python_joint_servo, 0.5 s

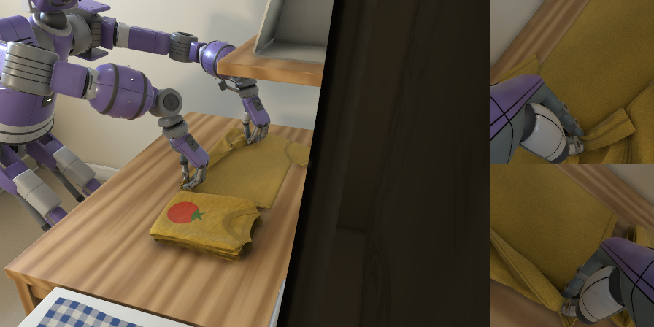R joints -44 143 59 92 80 -54 61, 587 -156 24, -26 0 -96, 96 0 -26, 0, tips 14 42 124, 22 54 126, 4 53 125, -13 51 122. L joints 112 26 -80 59 76 -67 7, 669 139 25, -24 11 -97, -87 42 26, 0, tips 15 -39 124, 21 -53 126, 4 -53 124, -12 -51 122. Torso joints 323. Base. Camera 980 -996 592, -24 84 -49, 96 29 3
right.servo_j([-0.773, 2.503, 1.029, 1.602, 1.388, -0.943, 1.061])
right.gripper.move(0.000)
right.move_thumb(0.014, 0.042, 0.124)
right.move_index(0.022, 0.054, 0.126)
right.move_middle(0.004, 0.053, 0.125)
right.move_ring(-0.013, 0.051, 0.122)
left.servo_j([1.949, 0.454, -1.399, 1.028, 1.332, -1.166, 0.118])
left.gripper.move(0.000)
left.move_thumb(0.015, -0.039, 0.124)
left.move_index(0.021, -0.053, 0.126)
left.move_middle(0.004, -0.053, 0.124)
left.move_ring(-0.012, -0.051, 0.122)
torso.move(0.323)
base.move(0.000, 0.000, 0.000)

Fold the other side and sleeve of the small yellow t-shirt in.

right.servo_j([-0.762, 2.483, 1.009, 1.663, 1.251, -0.902, 1.174])
right.gripper.move(0.039)
right.move_thumb(0.015, 0.019, 0.124)
right.move_index(0.021, 0.074, 0.125)
right.move_middle(0.004, 0.074, 0.125)
right.move_ring(-0.013, 0.073, 0.122)
left.servo_j([1.924, 0.514, -1.385, 1.133, 1.288, -1.085, 0.169])
left.gripper.move(0.039)
left.move_thumb(0.015, -0.020, 0.124)
left.move_index(0.021, -0.073, 0.126)
left.move_middle(0.004, -0.074, 0.125)
left.move_ring(-0.013, -0.073, 0.122)
